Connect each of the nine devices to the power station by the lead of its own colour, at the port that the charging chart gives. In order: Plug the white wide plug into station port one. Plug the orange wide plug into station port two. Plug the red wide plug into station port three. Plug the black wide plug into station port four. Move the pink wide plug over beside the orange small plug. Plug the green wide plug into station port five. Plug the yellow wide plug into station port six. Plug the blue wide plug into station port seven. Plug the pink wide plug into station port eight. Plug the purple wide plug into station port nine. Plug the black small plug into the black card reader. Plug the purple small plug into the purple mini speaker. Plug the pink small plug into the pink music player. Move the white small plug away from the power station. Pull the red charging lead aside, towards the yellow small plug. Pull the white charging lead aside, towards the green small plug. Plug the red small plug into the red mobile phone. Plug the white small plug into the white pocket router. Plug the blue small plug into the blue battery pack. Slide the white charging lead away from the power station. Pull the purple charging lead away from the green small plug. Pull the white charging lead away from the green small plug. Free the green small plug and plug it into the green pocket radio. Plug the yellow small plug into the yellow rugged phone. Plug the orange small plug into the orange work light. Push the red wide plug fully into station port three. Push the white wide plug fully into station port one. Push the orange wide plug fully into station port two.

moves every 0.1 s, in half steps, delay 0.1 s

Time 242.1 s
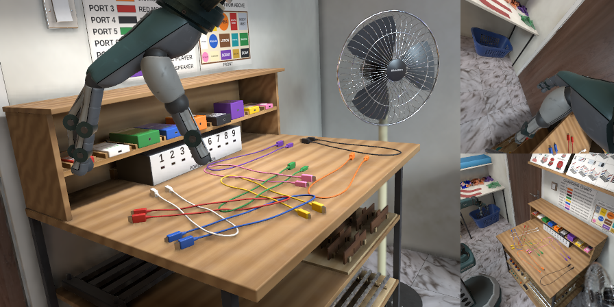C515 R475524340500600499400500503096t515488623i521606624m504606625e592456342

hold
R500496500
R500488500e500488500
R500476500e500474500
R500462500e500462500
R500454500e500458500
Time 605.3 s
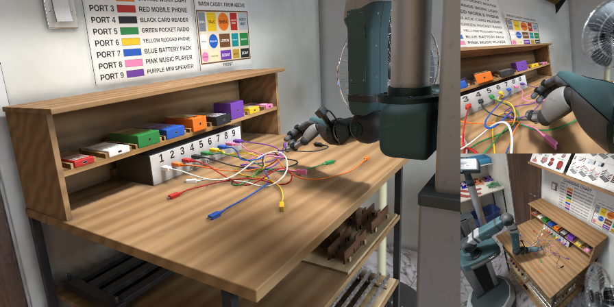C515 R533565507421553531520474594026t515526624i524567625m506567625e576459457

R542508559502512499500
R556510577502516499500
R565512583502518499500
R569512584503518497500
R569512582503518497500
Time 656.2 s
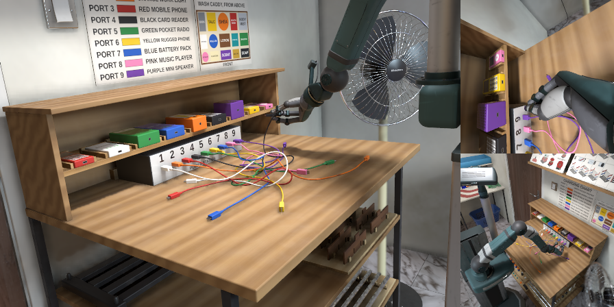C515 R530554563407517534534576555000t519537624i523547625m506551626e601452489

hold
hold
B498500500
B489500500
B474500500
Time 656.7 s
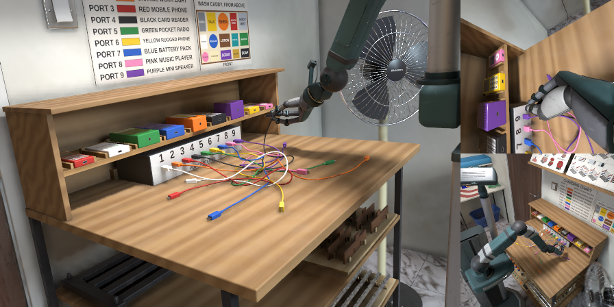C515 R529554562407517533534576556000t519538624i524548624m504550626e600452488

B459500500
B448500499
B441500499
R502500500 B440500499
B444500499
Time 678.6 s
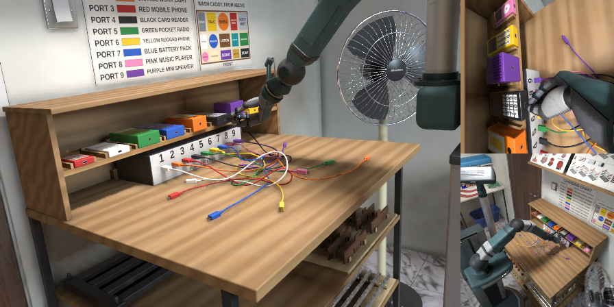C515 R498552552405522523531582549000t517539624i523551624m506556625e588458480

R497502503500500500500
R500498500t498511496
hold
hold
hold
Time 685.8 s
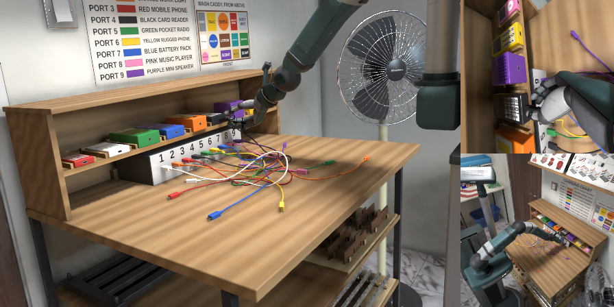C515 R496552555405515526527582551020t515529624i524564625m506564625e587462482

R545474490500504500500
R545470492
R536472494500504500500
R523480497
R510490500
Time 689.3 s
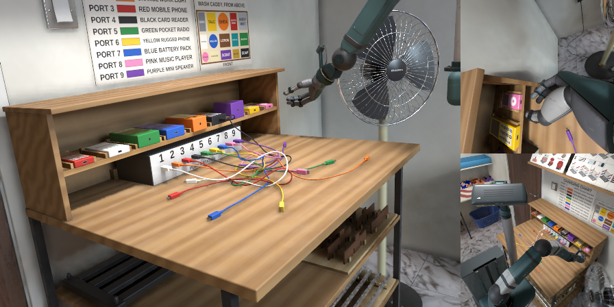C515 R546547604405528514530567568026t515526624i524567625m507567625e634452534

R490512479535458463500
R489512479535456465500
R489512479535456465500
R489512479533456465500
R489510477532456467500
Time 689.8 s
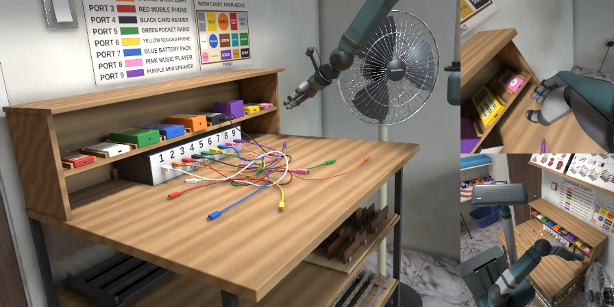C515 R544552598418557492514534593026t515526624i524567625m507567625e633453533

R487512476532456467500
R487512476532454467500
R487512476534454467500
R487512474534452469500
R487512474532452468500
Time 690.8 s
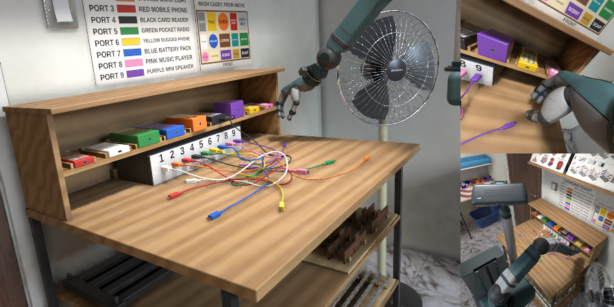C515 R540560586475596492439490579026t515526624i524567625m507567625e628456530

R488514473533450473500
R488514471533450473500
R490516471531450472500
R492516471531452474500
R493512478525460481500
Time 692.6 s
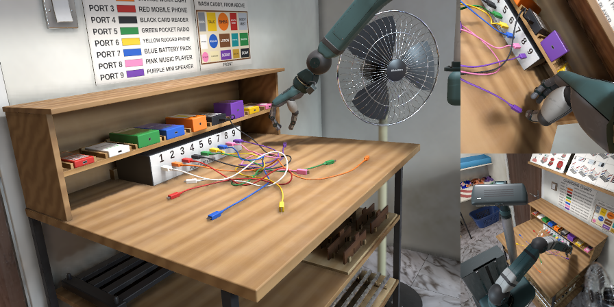C515 R539568580500600509411496545026t515526624i524567625m507567625e623461528

R500544502482524506500
R496552491491510502500
R495550485
R495536486
R497522493t500504500i500496500m500496500
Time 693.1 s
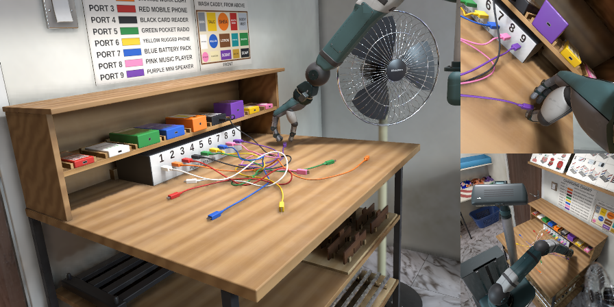C515 R538579578497600498419499558026t515526624i524567625m507567625e620469530

R499510498500500500500
Rt500504500i500495500m500496500
Rt500504500i500495500m500496500
R500502500t500504500i500495500m500496500
Rt500504500i500495500m500496500
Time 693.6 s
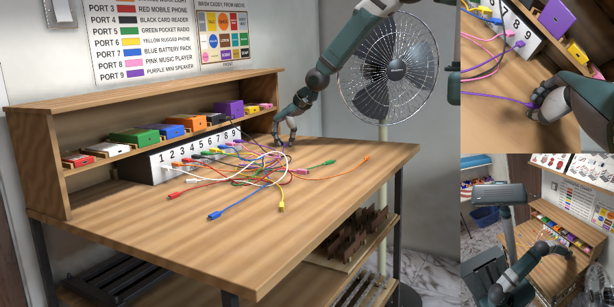C515 R538581578497600497419499558017t515530624i524561625m507562625e620470530

Rt500505500i500495500m500495500
Rt500505500i500495500m500495500
Rt500506500i500495500m500495500
Rt500502500i499495500m499500500
Rt501506498i499499499m500499499
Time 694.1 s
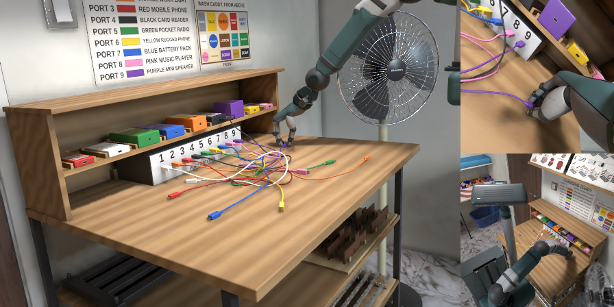C515 R538581578497600497419499558008t515532625i524554626m507556626e620470530

Rt501511496i499498498m500497498
Rt501515495i499497497m500495497
Rt501513496i499495498
Rt501511497m499495498
hold
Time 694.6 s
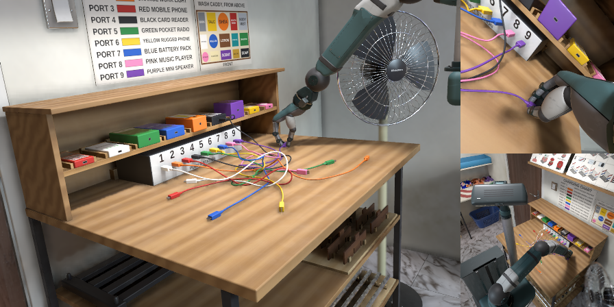C515 R538581578497600497419499558006t515535624i524554625m507556625e620470530

hold
R504492499502498500500
R509480496503496497500
R526468487505488489500
R546468478506478481500
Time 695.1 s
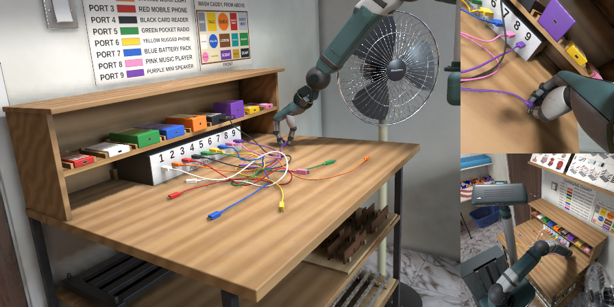C515 R539578577499600498417500556006t515535624i524554625m506556625e621466529

R560472471510466474500
R565480468511458470500
R561488467513448464500
R557496466512440460500
R555502468510434459500
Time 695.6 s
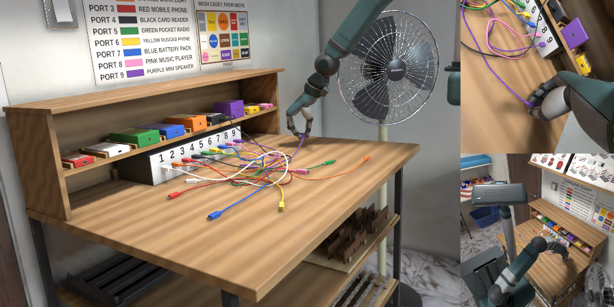C515 R555573570522597513405519524006t515535624i524554625m506556625e625455525

R555504468507432461500
R557504468505430462500
R556502470500430463500
R555504476498428465500
R551504485496428466500
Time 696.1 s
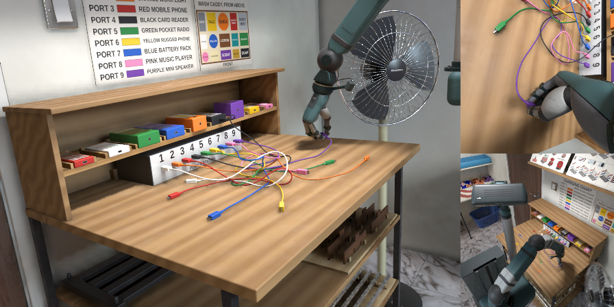C515 R570573563537585538419549470006t515535624i524554625m506556625e626452523

R543506502491428467500
R536508521488428471500
R529508534484428472500
R526506537479430475500
R522506536476432478500t500511497
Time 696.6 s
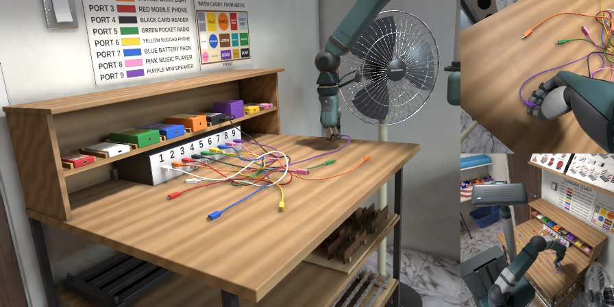C515 R579575568529580552469559426005t515535624i524554625m506556625e625458528

R516508537474432481500
R496510536471432485500
R474512531470436487500
R457514519474446490500
R447514508481460494500
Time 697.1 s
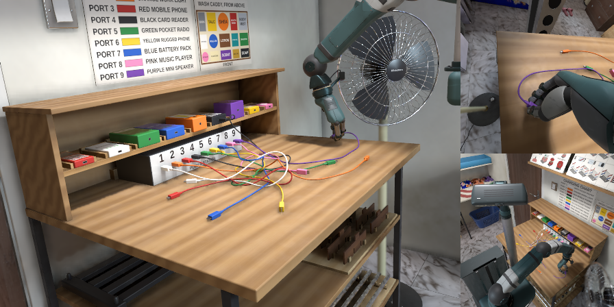C515 R578577577512590543527539412005t515535624i524554625m506556625e621475534

R445510497488472497500
R447508490494482499500
R458506488498488500500
R470504489500492502500
R483502494
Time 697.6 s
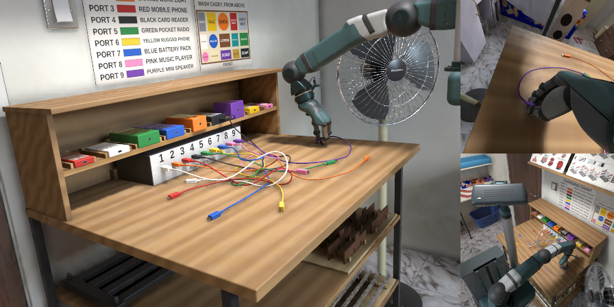C515 R567580576506593537545530416005t515535624i524554625m506556625e617492533

R494500499
R500500500500500500500
hold
hold
Rt500508497i499496498m500496498
Rt500503499i500499499m500499499
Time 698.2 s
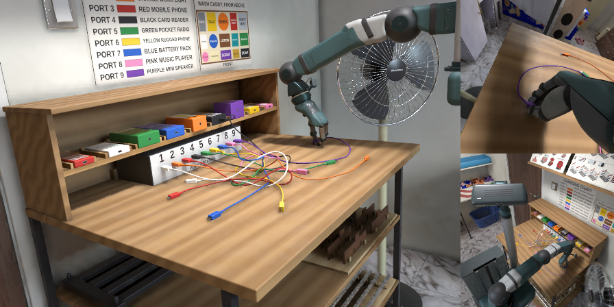C515 R564580575505593537546531417005t515535624i524554625m506556625e616494532

Rt500499500i500501500m500501500
Rt500497500i500503500m500503500
Rt500495500i500505500m500505500
Rt500495500i500508500m500507500
Rt500498500
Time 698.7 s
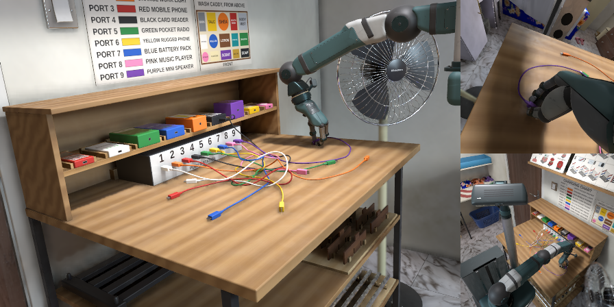C515 R564580575505593537546531417013t515531624i524558625m506559624e616494532

Ri500504500m500506501
Rt500497500i500505500m501509501
R500498500m501510502
R500494500m501510502
R500484500500502500500
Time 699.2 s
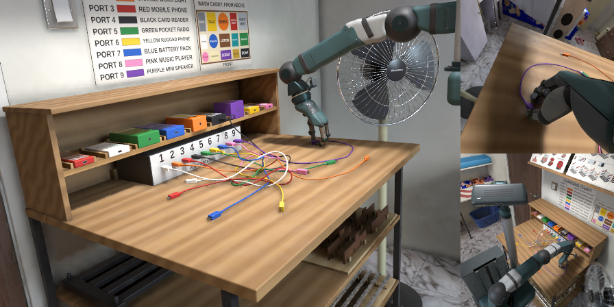C515 R564580575505593537546531417023t515527624i524566625m506566624e616494532

R502476499504506501500
R504470499513522505500m500499500
R507470497522540509500m500496500
R511476498531560516500m499495499
R513484499534576520500
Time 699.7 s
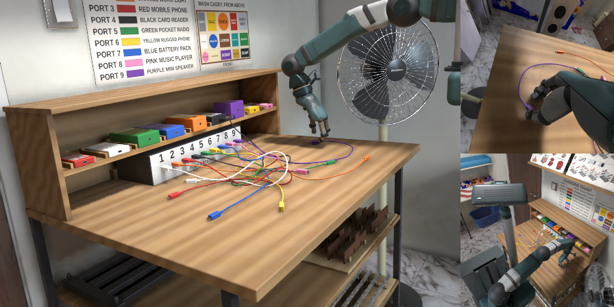C515 R565574575508589544532540414028t515526624i524567625m507571626e617482531

R514488501531582524500m500498500
R514490503529584527500
R514492503524584530500
R514494503519584533500
R514494503514582536500
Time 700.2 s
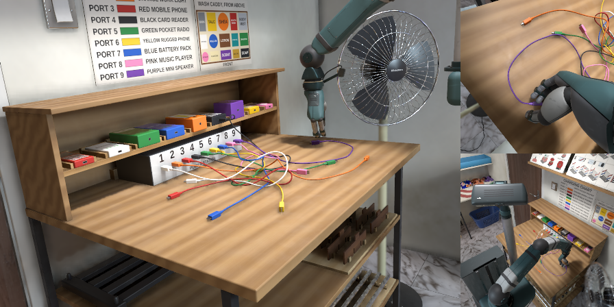C515 R570570576529580553454560435026t515526624i524567625m507567626e625458528

R514494503509582539500
R514494503506582543500
R516494504502580546500
R516494504499578547500
R517496506494576550500
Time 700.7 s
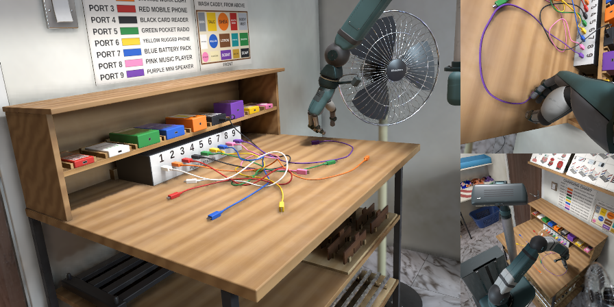C515 R574569576531589535407535493026t515526624i524567625m507567626e633447527

R519498506492576553500
R521498505489572557500
R524498504488570561500
R524500504485566562500
R524504504483562566500
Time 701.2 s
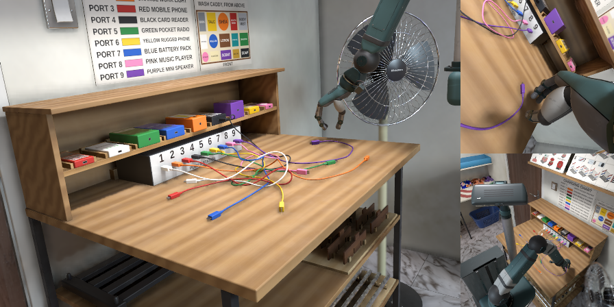C515 R578569577498599514417490554026t515526624i524567625m507567626e638443529

R524508504480558567500
R526510504479554571500
R526510504476550575500
R524516502475544578500
R524520502476538577500
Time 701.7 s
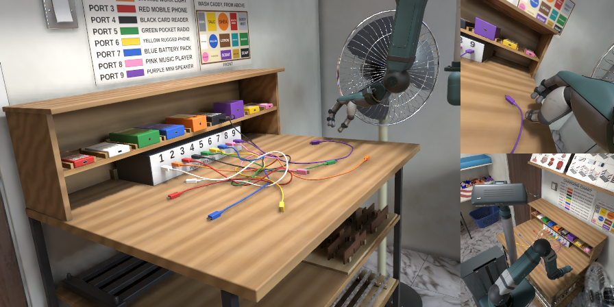C515 R582570577444582510468468589026t515526624i524567625m507567626e635453537

R520520503479528565500
R514516503484518550500
R508510502492510527500
hold
hold
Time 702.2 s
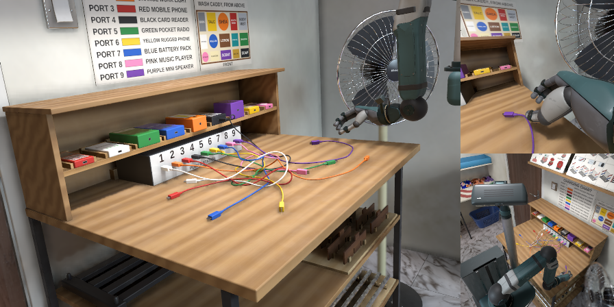C515 R584572578416553513499474597026t515526624i524567625m507567626e632466542

R500500500502500500500
hold
R500500500500500500500
hold
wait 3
R488504499502498500500
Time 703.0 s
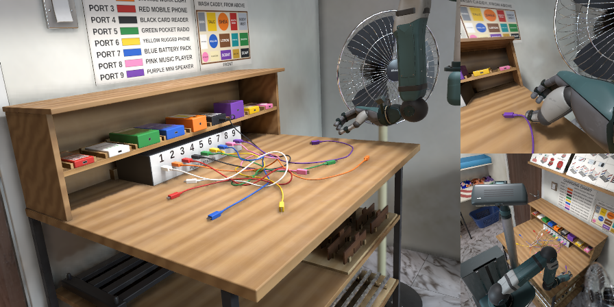C515 R584572578416553513499474597026t515526624i524567625m507567626e632466543

R474508498504496499500
R457514498506492499500
R445516497509490498500
R443520497509490498500
R449520498506492499500
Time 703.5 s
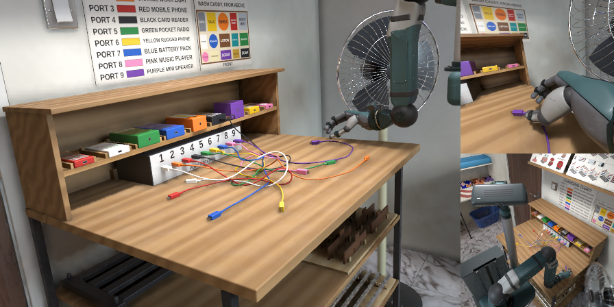C515 R573576577416553510492469595026t515526624i524567625m507567626e627472541

R461520499504494499500
R472518498502496500500
R482514498
R488510499500498500500t500505500i500496500m500494500
hold
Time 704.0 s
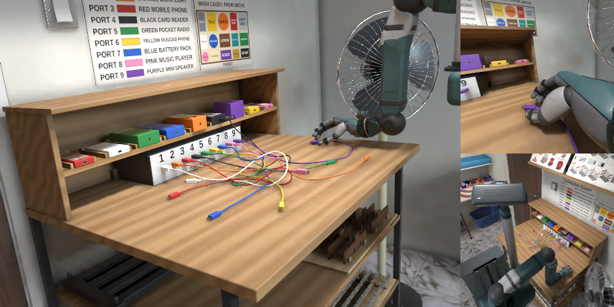C515 R566580577415553508489467594024t516528624i524567625m507566626e625477539

R498506500t499504500i500496500m500494499
Rt498503500i500496500
R502504500t498501499i499499500m500498499
R501504502t498506498i499497499m499496499
Rt499511496i499495498m499493498
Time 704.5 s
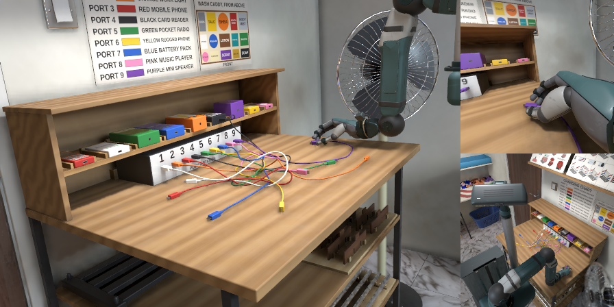C515 R566581577415553508488467594011t518534623i524562625m507559625e624478539

Rt499515495i499493498m499492497
hold
R502496500t500508497m500492496
R502472500i500498499m500490496
R500450500t498504499i500499500m500492497
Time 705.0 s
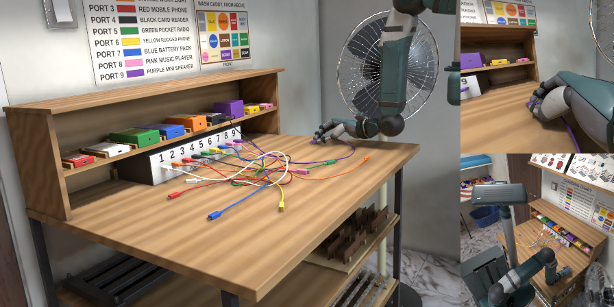C515 R566579577415553508488467594000t518542621i523556623m506557624e625476539

R500458498t498502500m499494498
Ri500500501
Rt497502500i500501501m500496499
Rt497501500i500502501m500497499
Rt497502499i500501500m500496499
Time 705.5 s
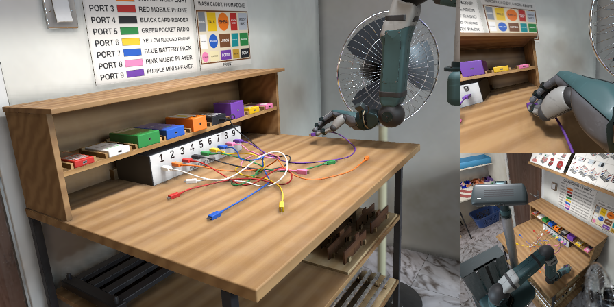C515 R566574577416553508488467594003t517538623i523556624m506557625e626471538

Rt498504499
R500496500i500499500
R500482500
R500468500
R502464500
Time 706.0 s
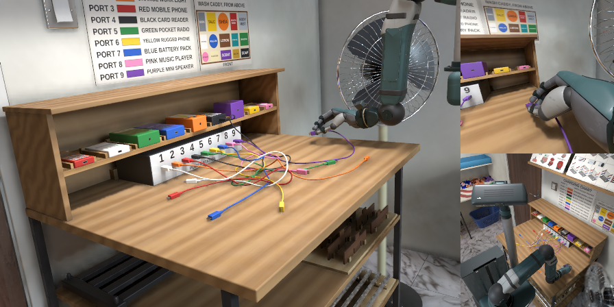C515 R566570577415553508488467594003t516538623i523556624m506557625e627468537

R502468500
R500482500
hold
hold
hold
B498500500
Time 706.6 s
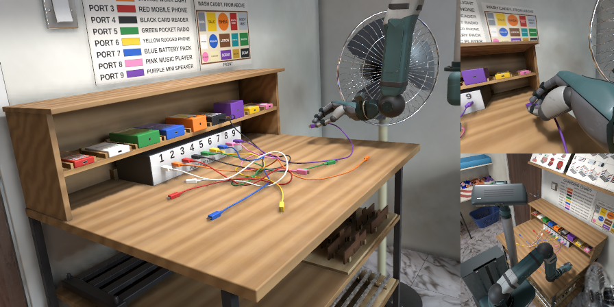C515 R566566577416553508488467594003t516538623i523556624m506557625e628464537

B490500500
B476500500
B460500499
B449500499
B442500499
